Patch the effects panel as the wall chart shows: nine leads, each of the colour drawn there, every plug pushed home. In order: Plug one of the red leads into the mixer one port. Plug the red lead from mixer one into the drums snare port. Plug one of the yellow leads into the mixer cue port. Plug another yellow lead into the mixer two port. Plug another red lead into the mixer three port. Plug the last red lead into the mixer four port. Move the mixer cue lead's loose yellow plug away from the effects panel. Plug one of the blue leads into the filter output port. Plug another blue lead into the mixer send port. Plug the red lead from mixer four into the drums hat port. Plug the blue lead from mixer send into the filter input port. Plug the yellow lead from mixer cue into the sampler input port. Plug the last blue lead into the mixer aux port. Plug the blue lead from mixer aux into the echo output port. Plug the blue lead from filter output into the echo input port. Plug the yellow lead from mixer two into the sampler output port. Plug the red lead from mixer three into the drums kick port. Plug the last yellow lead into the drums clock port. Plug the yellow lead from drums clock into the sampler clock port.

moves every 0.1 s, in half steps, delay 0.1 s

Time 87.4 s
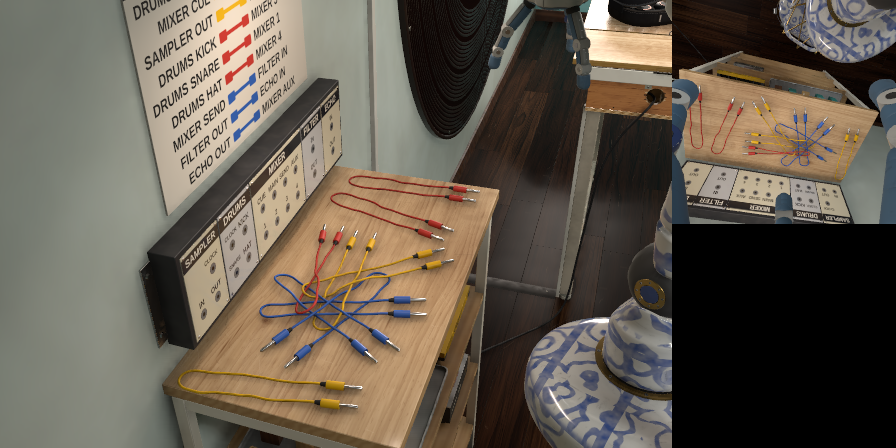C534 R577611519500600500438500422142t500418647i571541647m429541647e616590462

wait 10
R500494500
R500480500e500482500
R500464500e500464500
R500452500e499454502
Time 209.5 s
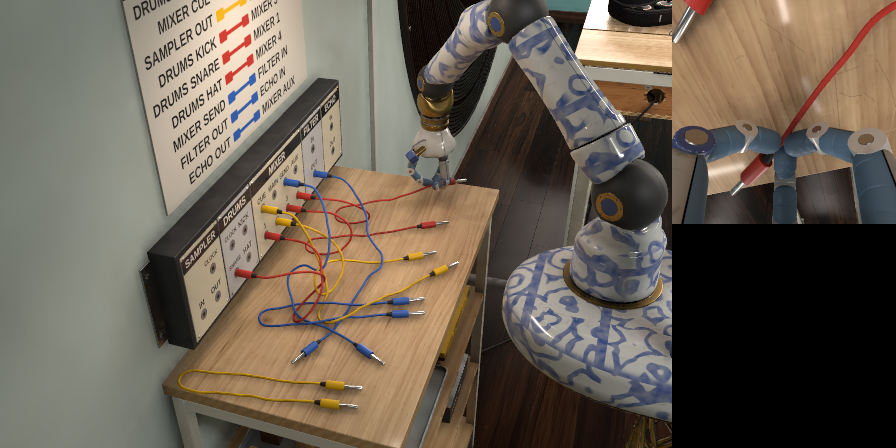C534 R543716606500600500461500592001t500488633i507505633m496503634e569603548

hold
hold
R497484501
R491466500500496500500
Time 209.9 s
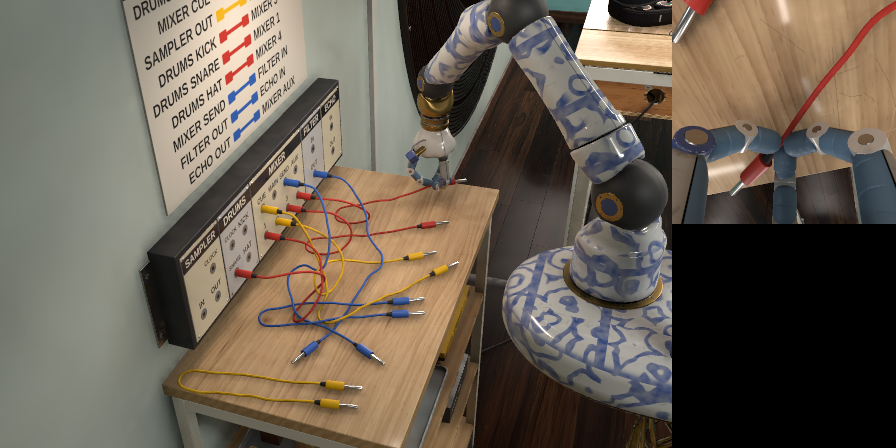C534 R543716606500600500461500592001t500488633i507505633m496503634e569603548

R481436494500484500500
R471412486501468498500
R459394470501446498500i495497497m505496495
R452392454501430498500t500505497i494496496m506495495
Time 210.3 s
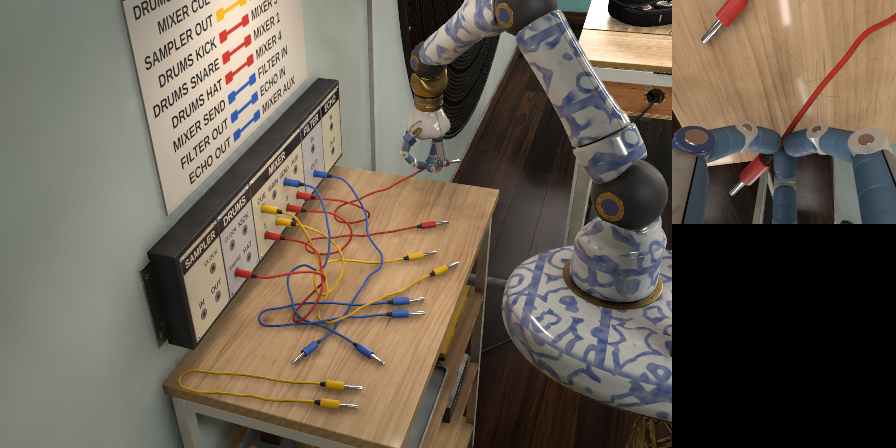C534 R539702604500600501447500585001t500488633i507505633m496503634e571598543

R446400437501420498500t500506496i493495495m507495494
R442412423502414497500t500507496m508494493
R440428408502410497500t500507495i492495494m509494492
R440440399502410497500t500508495i491494493m510494491
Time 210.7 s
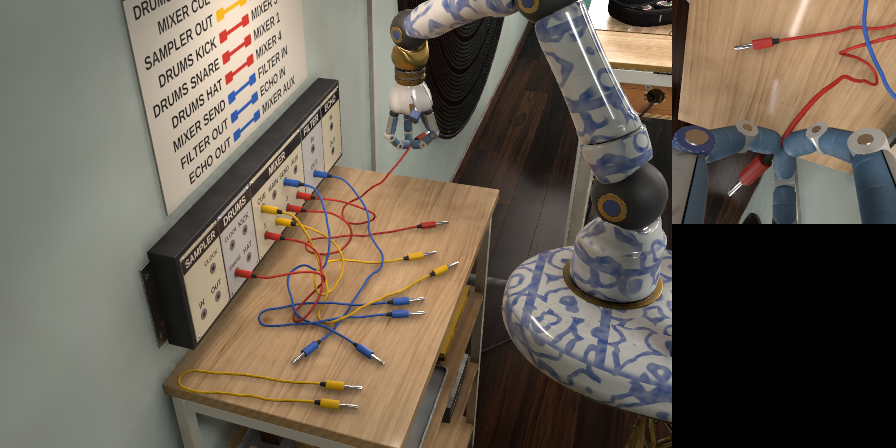C534 R528682590501600503409499541000t500489633i507505633m496503633e576589532

R441454393501412498500
R439468389501412498500
R439482385503412499500
R440490383502412501500
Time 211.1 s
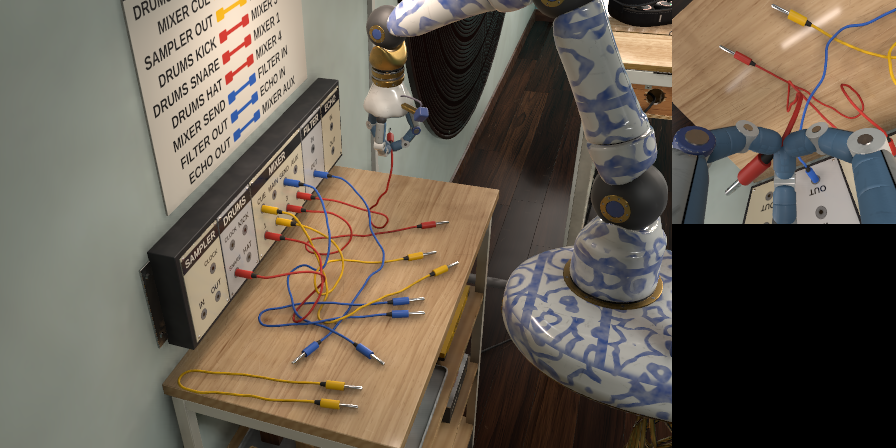C534 R515673567500600506402501478000t500489633i507505632m496503633e579584522

R443502382502412501500
R442512384501412503500
R440524388501416503500
R438534391499420502500
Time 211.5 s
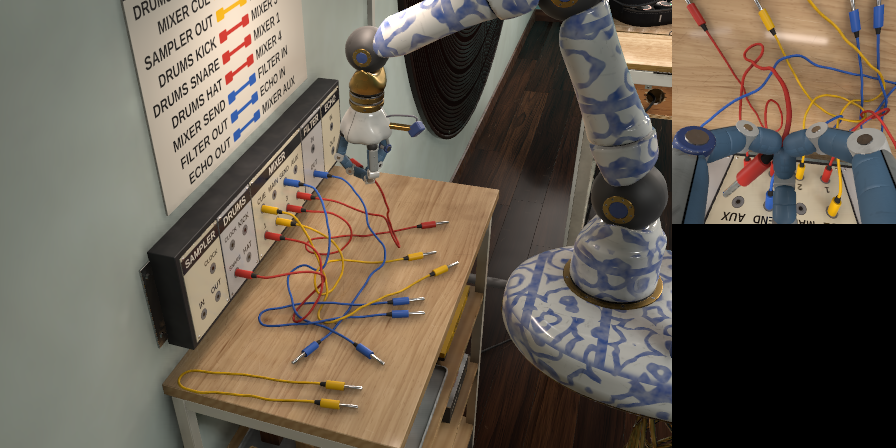C534 R503674543495600506434501425000t500489633i507504632m496503633e579582516

R437544397499436502500
R433554404499454502500
R430568417501474503500
R427576431499490502500
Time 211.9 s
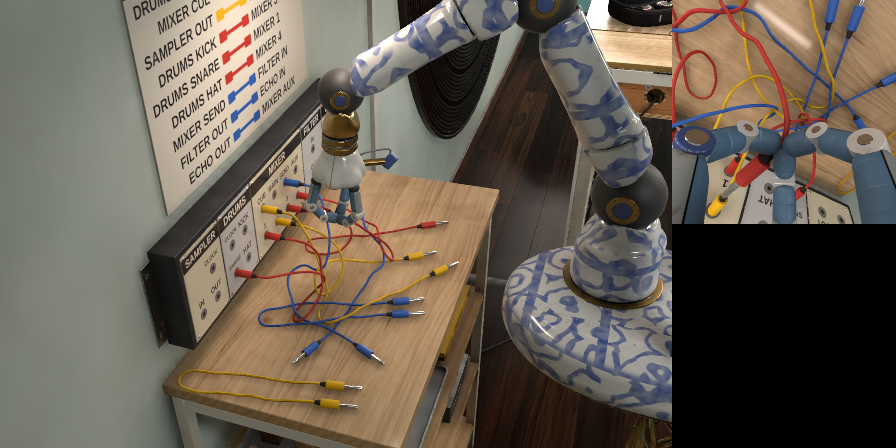C534 R490684522492600504471502404000t500489633i507504632m496503633e570586515

R432574454
R442566476
R459550495
R476532502
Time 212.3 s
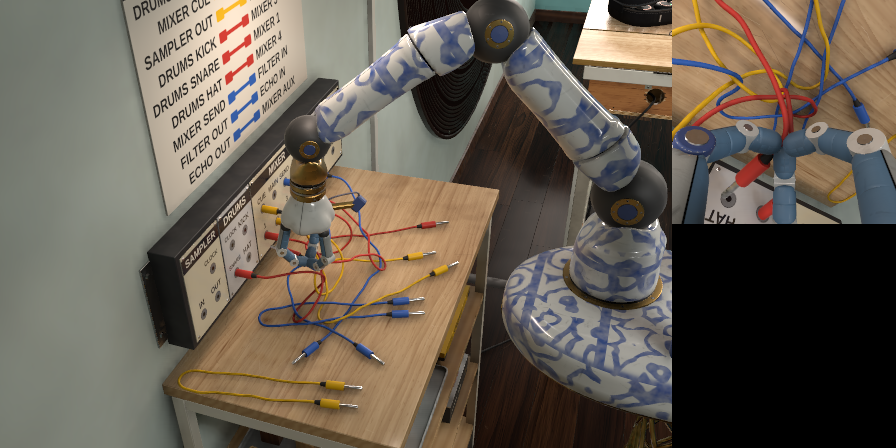C534 R477699513493600503474501403000t500489633i507504632m496503633e554597514

R488514505501502503500
Rt500506496i494496495m507495494
Rt500504498i496497497m505497496
hold
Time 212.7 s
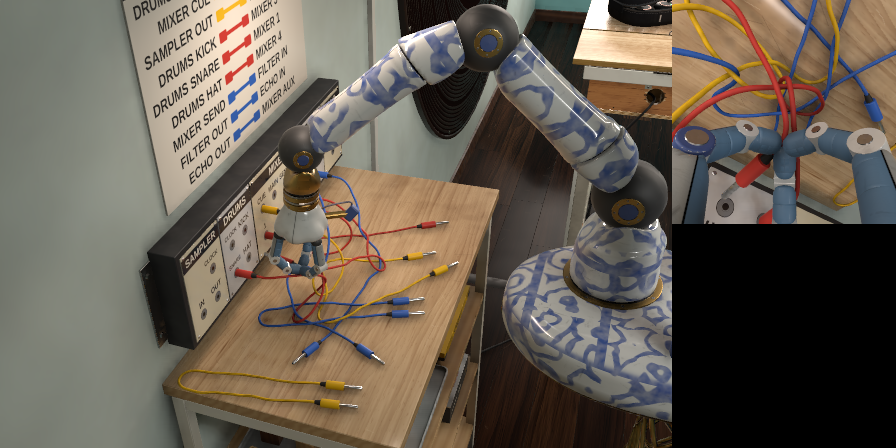C534 R474702513492600504473501404000t500489633i507504632m496503633e550600515

hold
hold
R495498502498494495500
R486498504495486488500
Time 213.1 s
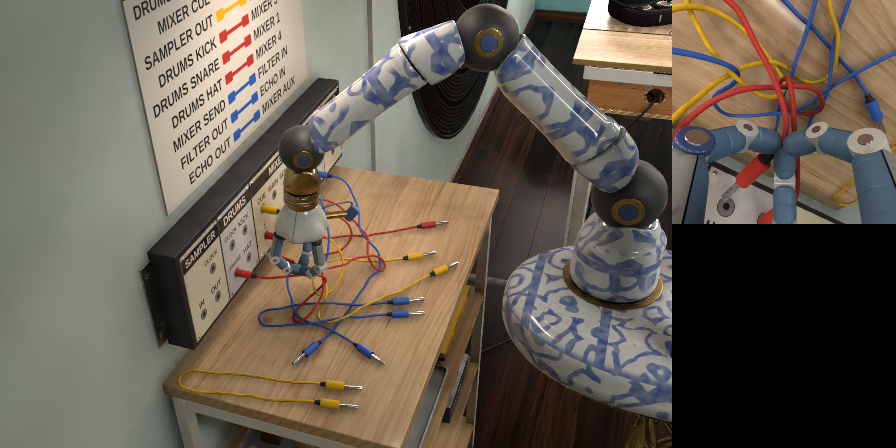C534 R474702513492600503473501404001t500489633i507504633m496503634e550600515

R478498506493484484500
R474498508495486485500
R475498507496492491500
R480500507500496500500
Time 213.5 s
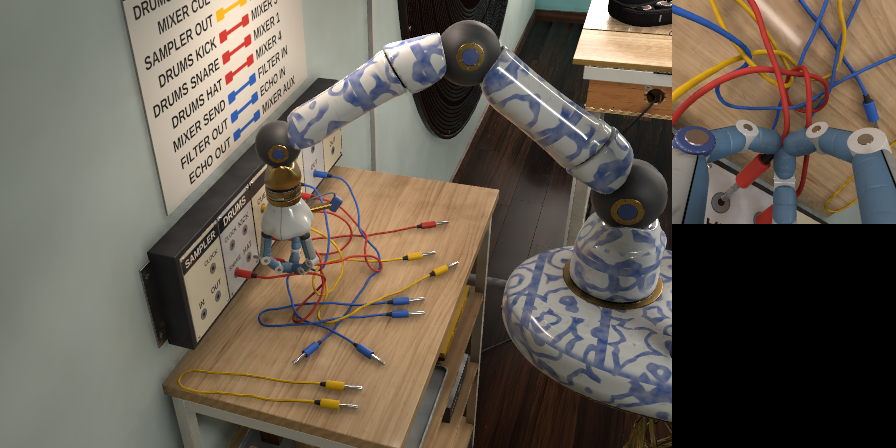C534 R470701514502600499484500401001t500489633i507504633m496503634e545606517

R482502508507494516500
R483502509513490533500
R483504509522488547500t500505497i495497497m506496495
R481502510523488552500i494496496
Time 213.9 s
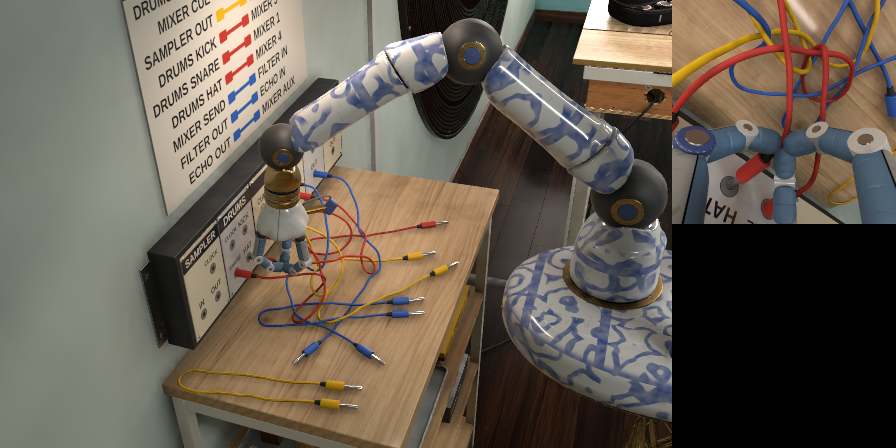C534 R466702516487599505489504401001t500489633i507505633m496503634e545606517

R476500509517490539500t500506496i493495495m507495494
R473500510508494518500m508494493
R473500510503498506500t500507496i492495494m509494493
R471500511t500507495i491494493m509493492
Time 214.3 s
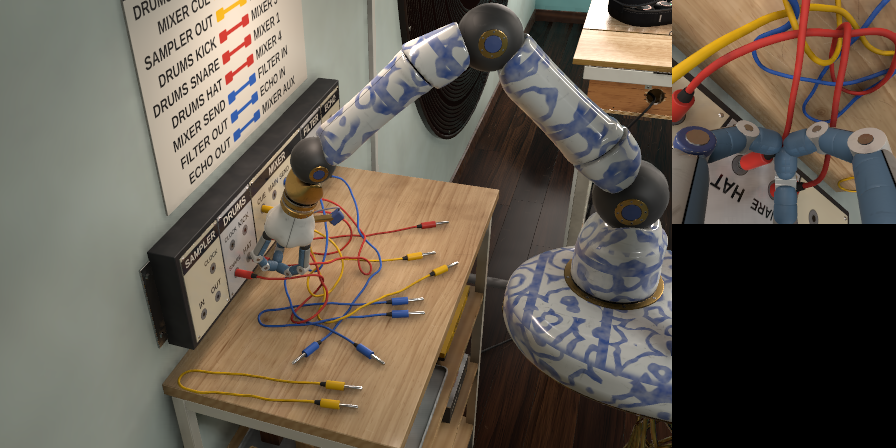C534 R462702518465593513493512401000t500489633i507505632m496504633e551599512

R476500509
R481500510
R481500510
R482500508i490494493
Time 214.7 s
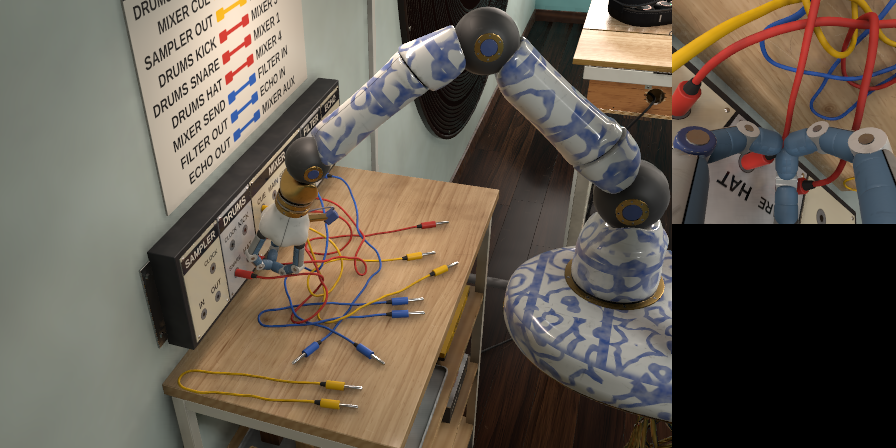C534 R460702519465593514493512401000t500490632i508505632m497505632e549600513

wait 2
R491500504t500505497i491495495m506493494
R497500501t500500498i497498497m499497497
R498500499t500495500i505502500m490502500
R500498500t500493501i507504501m488504501
